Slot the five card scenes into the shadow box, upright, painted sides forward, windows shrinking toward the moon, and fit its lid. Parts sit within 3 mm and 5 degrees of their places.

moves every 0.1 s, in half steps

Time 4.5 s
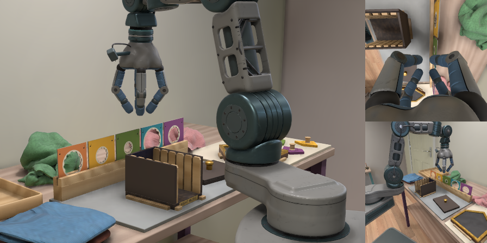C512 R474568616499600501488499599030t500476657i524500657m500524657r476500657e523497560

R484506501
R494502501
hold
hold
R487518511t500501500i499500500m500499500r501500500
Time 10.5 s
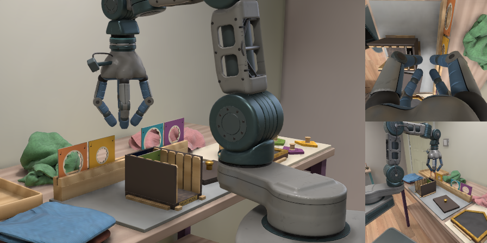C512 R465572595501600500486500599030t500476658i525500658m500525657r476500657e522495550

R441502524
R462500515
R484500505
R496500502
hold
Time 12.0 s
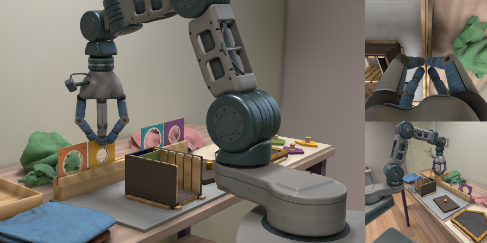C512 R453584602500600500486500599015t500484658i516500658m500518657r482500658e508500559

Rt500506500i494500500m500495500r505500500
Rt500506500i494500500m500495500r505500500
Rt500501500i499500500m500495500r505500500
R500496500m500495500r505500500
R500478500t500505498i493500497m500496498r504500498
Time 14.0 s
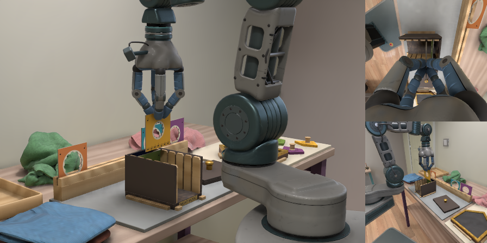C512 R487565584500600500487500599005t500489658i512500658m500513657r488500657e541495538

R498512499497500500500
R497526500494500501500
R499532502
R500532500
R501542498
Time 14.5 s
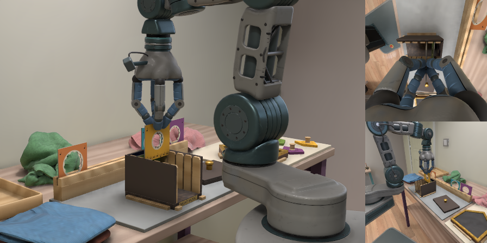C512 R486572584500600498487502599005t500489658i512500658m500512657r488500657e540495539

R501556498
R500566500
R501566498t500505497i492499496m501495497r506499497
R501554498t500502499i497500499m500498499r502500499
R501538498t500499500i501500500m500501500r499500500
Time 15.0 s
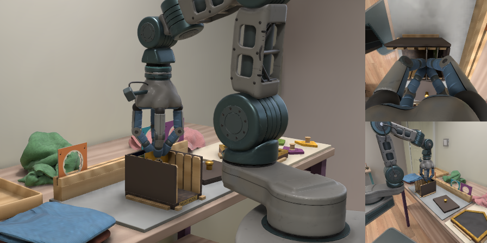C512 R487587584500600497487503599006t500488658i512500658m500513657r488500657e537494542

R501520498t500497500i503500500m500503500r497500500
Rt500495500i505500500m500505500r495500500
Rt500492499i507500499m500508500r493500500
Rt500494499i506500499r495500500
Rt500498500i503500500m500502501r498500501
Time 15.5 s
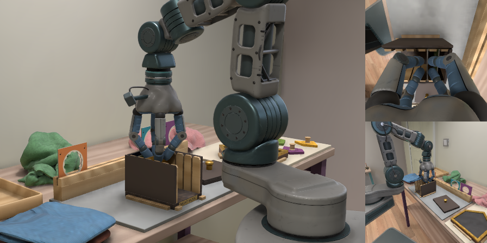C512 R487589584500600498487502599022t500480657i520500657m500521657r481500657e536494542

R500488500
R499470502i499500500m500498500
R501448506t500495500i504500500m500504500r495500500
R504432515
R507434537
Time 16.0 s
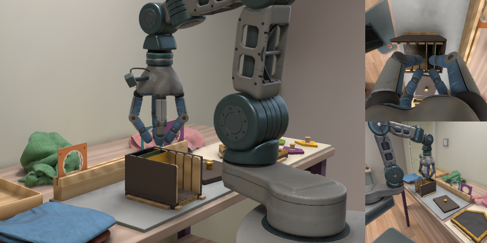C512 R487577586499600498487502599028t500476658i523500658m500523657r477500658e539494540

R511452570i502500500
R516474593
R522488602501500498500
R522496602503500500500e486504567
R521500604
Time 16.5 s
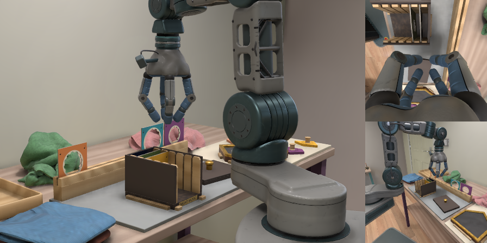C512 R492572611500600498486502599030t500475658i524500658m500524658r476500658e535494553

R521502604
R519502603503502500500
R520500601
R519500603
R519502600503500500500
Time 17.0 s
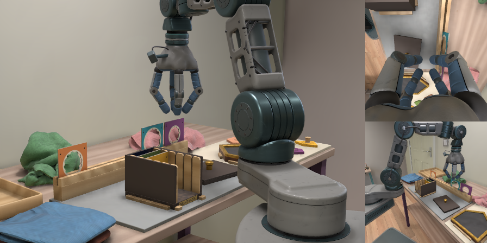C512 R497572635500600498487502599030t500475658i524500658m500524658r476500658e530500573

R518502595
R515500578
R512500558
R505500534
R501500513
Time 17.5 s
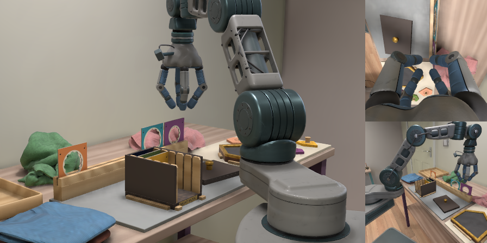C512 R500572654500600499487501599030t500475658i524500658m500524658r476500658e528509587

hold
hold
R500500500
R494508505t500501500i499500500m500499500r501500500
R482520514
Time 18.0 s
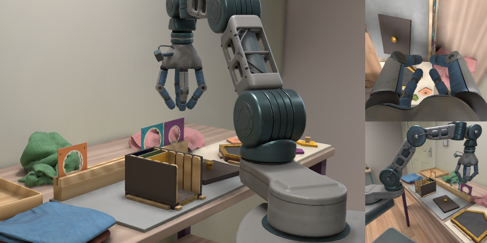C512 R500573654500600500487500599029t500476658i524500658m500524658r476500658e527509588

R476534520t500502499i497500499m500497499r504500499
R478540516502500501500t500505498i492500497m500492497r509500497
R487538511t500502499i498500499m500498499r503500499
R495534504t500503499i495500498m500495498r505500498
R499528502t500502501i498500501m500499501r502500501
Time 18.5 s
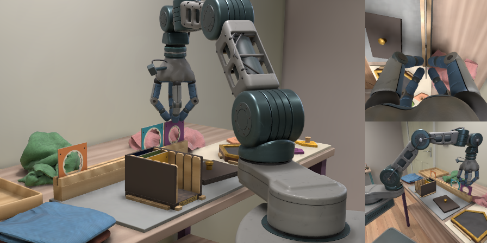C512 R496583658500600500487500599020t500480656i519500656m500519656r482500656e524513591

R500518500
Rt500502502i499500502m500499502r502500502
Rt500504501i497500501m500497501r503500501
Rt500505500i496500500r504500500
Rt500506499i495500500m500495500r505500500
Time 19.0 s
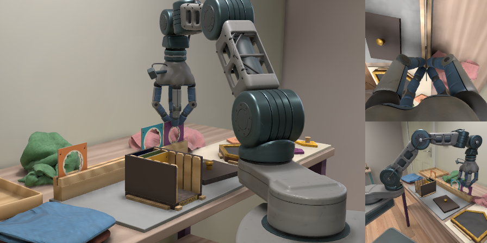C512 R496584658500600500487500599011t500485658i515500657m500516657r486500658e524513591

Rt500506500i495500500m500495500r505500500
R500498500t500505500i501500500m500495500r501500500
R500480500t500502498i496500497m500496497r505500497
R501460498t500505496i490500495m500492495r510500494
R505440494i489500494m500491494
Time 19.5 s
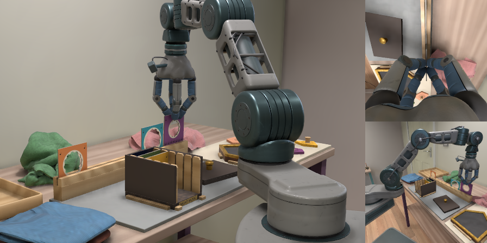C512 R496580658500600500487500599006t500488657i513500657m500513657r488500658e524513591

R511434488i491500496m500492496
R517432470i492500496
R522436446m500493496
R513454421e526448430
R501476404e524450419
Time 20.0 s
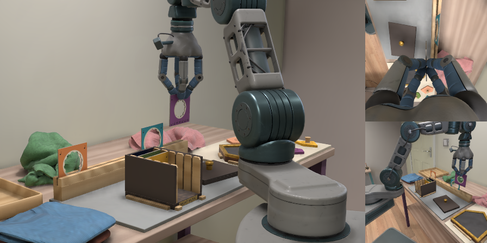C512 R499564644499600501487499599006t500488657i513500657m500513657r489500657e529504580

R491492397498498499500e522456415
R486500396e521464416
R486504396498500499500e520474421
R485504395e521480424
R485502395
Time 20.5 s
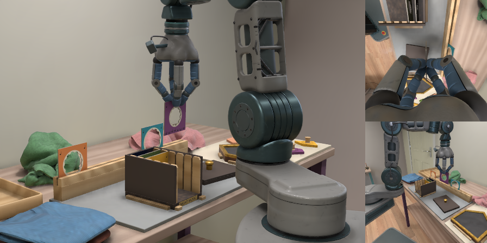C512 R496564617500600501487499599006t500488657i513500657m500513657r489500657e535495558

R484502397
R484502397
R484502397
R486502401
R487502409
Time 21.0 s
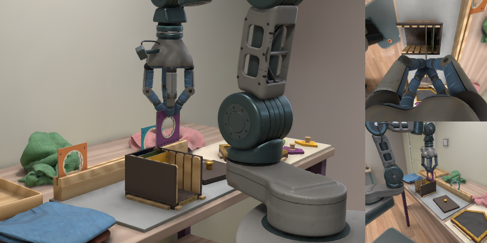C512 R492564590500600501487499599006t500488657i513500657m500513657r489500657e542494540

R490502429
R492502450
R496500475
R499500492
hold
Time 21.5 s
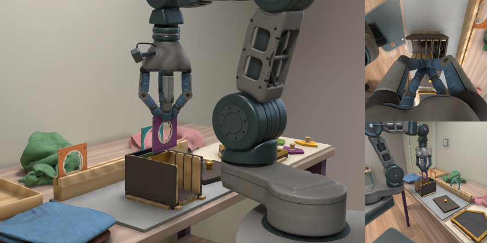C512 R491565581500600500487500599006t500488657i513500657m500513657r489500657e545496533

hold
R499512502
R500526503498502499500
R502532501
R502532501
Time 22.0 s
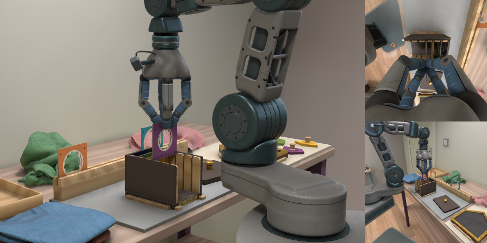C512 R491569581501600499487501599006t500488657i513500657m500513657r489500657e544495534

R501542498
R501554498e499498512
R501564498
R503566500t500503498i494500497m500495498r507500497
R500554500t500501499i498500499m500498499r502500499
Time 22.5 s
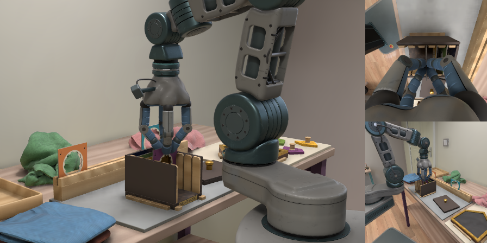C512 R491585581501600499487501599006t500488657i513500657m500513657r488500657e542495537

R500538500t500499500i501500500m500501500r499500500
R501518498t500497500i503500500m500503500r497500500
Rt500495500i505500500m500505500r495500500
R500500500
hold
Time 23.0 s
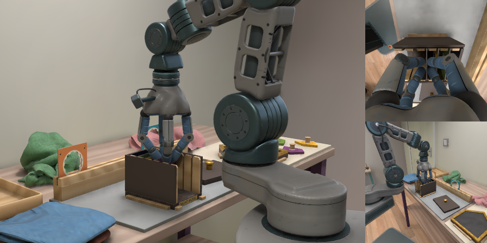C512 R491589581501600499487501599016t500483657i517500657m500518657r483500658e541495538

Rt500498500m500501500r497500500
R500488500
R500470500
R496450499t500494500i506500500m500506500r494500500
R486434499
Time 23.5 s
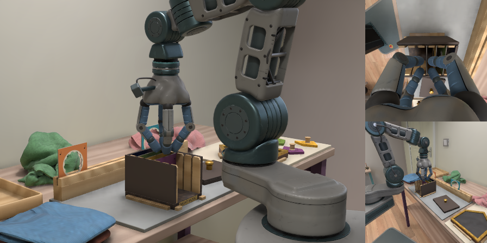C512 R491581581500600500487500599024t500478657i521500657m500521657r479500658e543495537

R463434500
R432450498
R408472497500500500500
R396488496
R396496496
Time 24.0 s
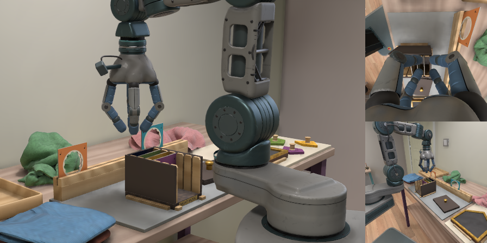C512 R470572580501600499487501599030t500475657i524500657m500524657r476500658e531494540

R396500496
R401502497502498501500
R406502496
R421500497
R441500499
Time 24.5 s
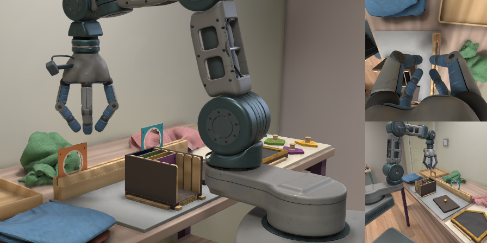C512 R448572580501600500487500599030t500475657i524500657m500524657r476500658e510496545

R466500500
hold
hold
R500500500
R500500500
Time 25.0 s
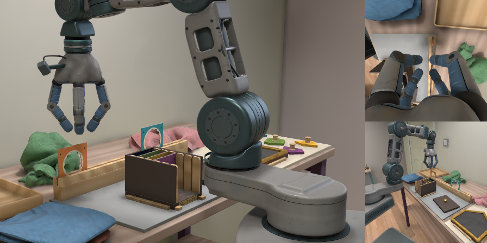C512 R444572580500600500487500599030t500475657i524500657m500524657r476500658e507497546

R494508505t500501499i497500499m500498499r504500498
R483520513t500504498i493500497m500493497r508500496
R475534517t500503501i497500501m500496501r503500501
R478540514i499500501r500500501
R486538509t500499502i503500502m500503502r496500502
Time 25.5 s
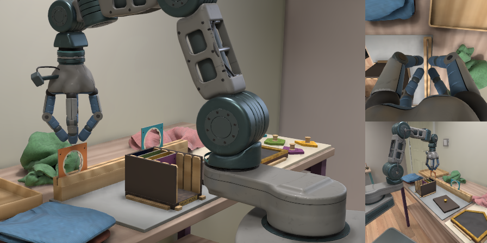C512 R439579582501600500487500599023t500478657i520500657m500520657r480500657e502499549

R494536505500500503500t500502499i495500499m500496499r505500499
R499528502t500505500i496500500m500495500r504500500
R503516500i496500500m500495500
R502506501t500504501i497500501m500496501r503500501
R500502500t500505500i496500500m500495500r504500500
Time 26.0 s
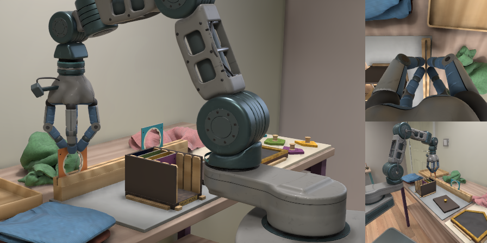C512 R439584583499600500487500599013t500484658i516500657m500515658r484500657e500500550

Rt500506500i495500500m500495500r505500500
Rt500506500i495500500m500494500r505500500
Rt500501499i499500499m500498499r501500499
R500488500t500504497i495500497m500494496r505500497
R500468500t500506495i491500494m500490493r509500494
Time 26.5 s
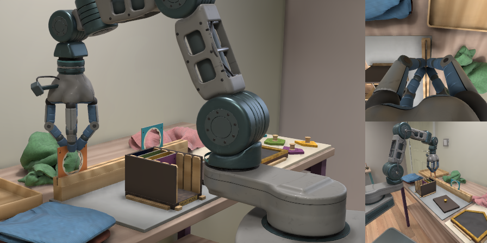C512 R439583583499600500487500599006t500487658i513500657m500513658r486500657e501500549

R504446498i491500495m500490494r509500495
R510434493t500505497i492500496r508500496e521494495
R527432487t500505498m500492496e534488490
R550434482
R574448480
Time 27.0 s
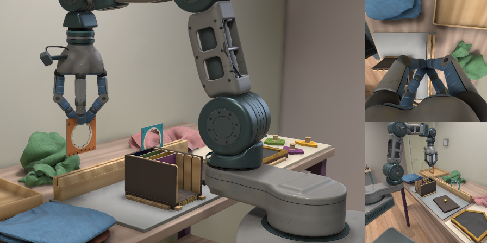C512 R446566580499600500487499599005t500488657i512500657m500512657r488500656e509497546

R592470485
R602488493
R605500495
R607504496
R607506499
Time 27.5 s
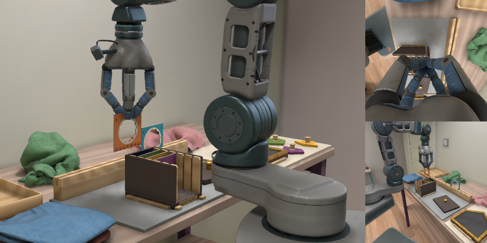C512 R473564578499600501487499599005t500488657i512500657m500512657r488500656e532494538

R604504499
R598504497e575512475
R583504498
R562504500
R536502499
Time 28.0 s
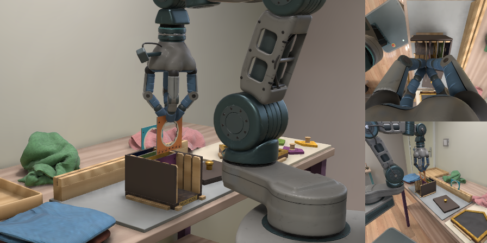C512 R494565578499600500487499599005t500488657i512500657m500512657r488500656e549497531

R516502499
hold
hold
hold
R500512500500498500500
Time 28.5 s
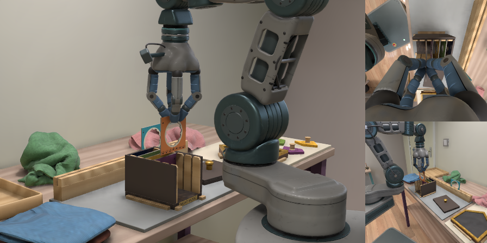C512 R496565578499600500487500599005t500488657i512500657m500512657r488500656e550497530

R500526500500496500500
R500532500
R500532500
R500542500
R503554500
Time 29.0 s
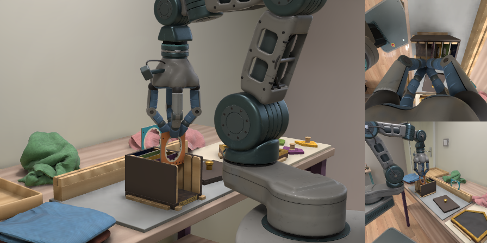C512 R496573578500600500485500599005t500488657i512500657m500512657r488500656e550497531

R503564500
R501564498t500504498i494500497m500493497r505500497
R500554500t500501499i498500499m500498499r502500499
R500538500t500499500i501500500m500501500r499500500
R501518498t500497500i503500500m500503500r497500500
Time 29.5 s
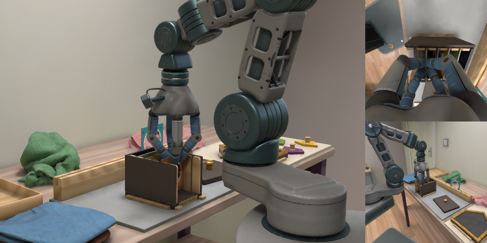C512 R496589577500600500485500599007t500487657i513500657m500513657r486500657e547496533

Rt500495500i505500500m500505500r495500500
R500500500t500494500i507500500m500507500r494500500
hold
Ri502500500m500503500
R500490500i500500501r499500501
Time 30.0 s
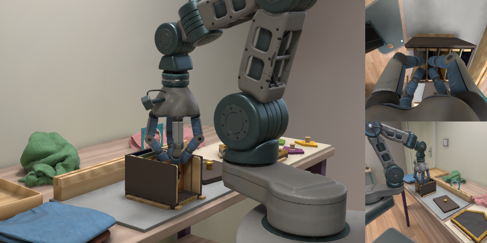C512 R496589577499600500485500599020t500480657i520500657m500519657r480500657e547496533

R500472500i500500501
R499452504t500495500i505500500m500505500r495500500
R498434513i505500500r496500500
R494434532
R489450563
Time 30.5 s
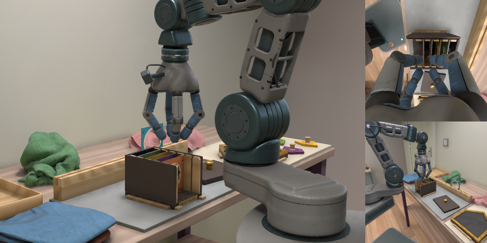C512 R495575582499600500485500599029t500476657i524500657m500524657r476500657e548496532

R484470590r499500500
R483486601
R483496601
R483500601
R482502603503502500500
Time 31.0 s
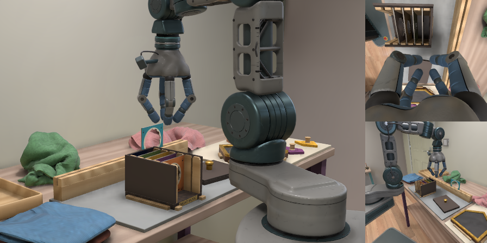C512 R491572608500600499485501599030t500475657i525500657m500524657r475500657e535494550

R482502603
R481502600
R483502594
R486502581500502500500
R489500559
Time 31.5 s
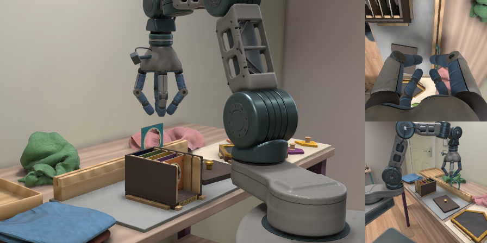C512 R487572632500600499487501599030t500475657i525500657m500524657r475500657e525500570

R493500537
R498500516
R499500504
hold
hold
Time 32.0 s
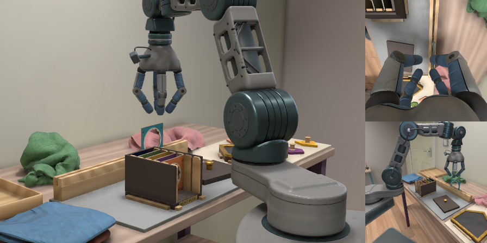C512 R486572635500600500487500599030t500475657i525500657m500524657r475500657e523502574

hold
R489514509t500499500
R478530516t500502499i495500498m500496498r505500498
R476540520t500504500i496500500m500496500r504500500
R482540514
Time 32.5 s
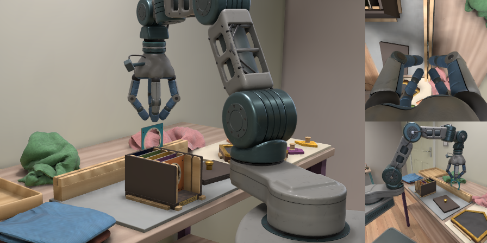C512 R482578638500600499486501599024t500478657i521500657m500521656r479500657e520504577

R493536507t500498501i501500501m500502501r499500501
R497532500t500502499i495500498m500496498r505500498
R500522500t500504500i496500500m500496500r504500500
R500510500t500504500m500497500
R500504500t500503501i497500501m500498501r503500501
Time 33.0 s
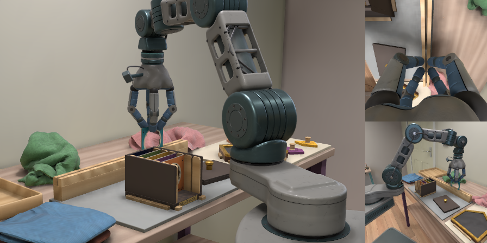C512 R481584639500600500487500599018t500481657i518500657m500518657r483500657e518506579

Rt500504501i496500501m500497501r504500501
Rt500504500i495500500r504500500
Rt500505500i495500500m500496500r505500500
Rt500506500i494500500m500495500r505500500
R500488500i499500500m500495500r501500500
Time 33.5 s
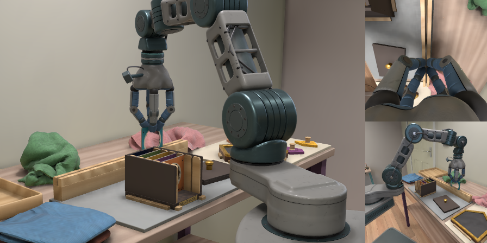C512 R481584639500600500487500599008t500487658i513500659m500514658r487500658e518506579

R500466500t500502499i497500498m500499499r503500499
R504446498t500504497i492500496m500494497r508500496e513494492
R510434493t500506496i488500494m500491495r512500494
R520432480m500491495r510500494
R529434457
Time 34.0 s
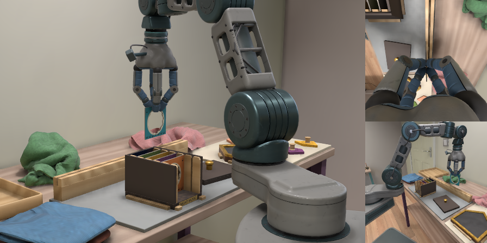C512 R484569636500600500487500599006t500488657i512500658m500513657r488500657e522503576

R535448431i490500495r509500495
R534468413500500500500m500493496
R527488401
R524498396
R524502396
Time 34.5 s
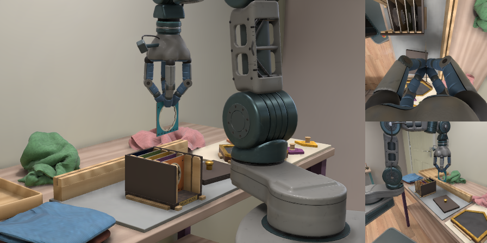C512 R492563612499600501487499599006t500488657i512500658m500513657r488500657e533495555

R521504396e551494423
R521504396
R524504396
R523504398
R519504403
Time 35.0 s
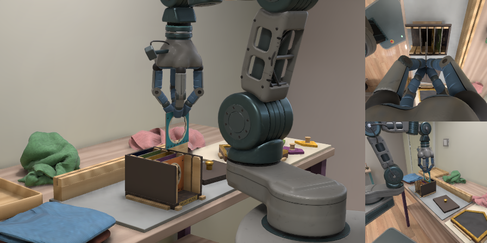C512 R497564588499600501487499599006t500488657i512500658m500513657r488500657e547496534

R516504420
R512504439
R507502463
hold
hold
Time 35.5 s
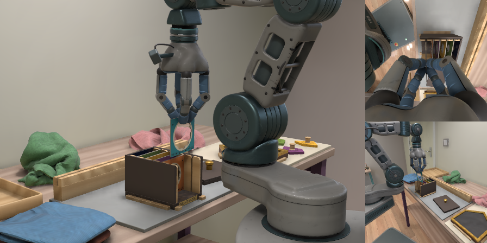C512 R500565574500600500487499599006t500488657i512500658m500513657r488500657e554500526

R500500500
hold
R500506500
R498520499499502502500
R498530499498504503500
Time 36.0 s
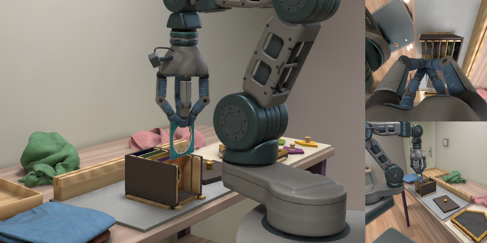C512 R500567574499600500487500599006t500488657i512500658m500513657r488500657e554500526

R500530500
R500536500
R501550498
R501562498
R501566498e497494515
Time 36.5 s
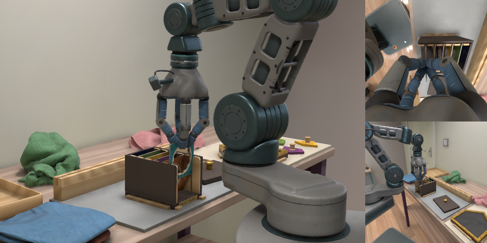C512 R500580574499600499488501599006t500488657i512500658m500513657r488500657e553499526

R501560498t500503498i495500497m500496498r504500498
R503546500t500499500i501500500m500499500r499500500
R500528500t500498500i502500500m500502500r498500500
Rt500496500i504500500m500504500r496500500
R500502500t500494500i507500500m500507500r494500500
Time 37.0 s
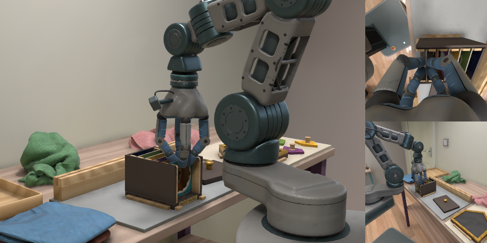C512 R500589574498600499488501599012t500485657i515500658m500516657r485500657e551498529

Rm500507500r494500500
Ri504500500m500502500r497500500
R500498500i501500499
R500482500500498500500
R502466501500494500500t500495500i505500500m500505501r495500500
